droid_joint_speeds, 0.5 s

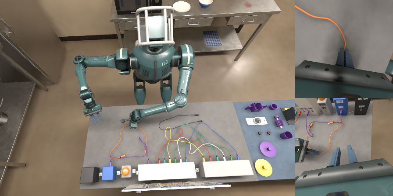R joints 118 105 -116 123 -97 56 3, 412 -413 171, 61 19 -77, 29 -96 0, 22. L joints 76 -12 -98 68 -98 62 -9, 399 -207 15, -1 -31 -95, -100 0 1, 3. Torso joints 369. Base. Camera 753 -71 1159, -45 1 -89, 6 100 -2

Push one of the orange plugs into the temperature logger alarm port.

[0.00, 0.00, 0.00, 0.00, 0.00, 0.00, 0.00, 0.80, 0.06, 0.31, -0.03, 0.50, -0.07, 0.00, 0.21, 1.00, 0.000, 0.000, 0.000, 0.000]
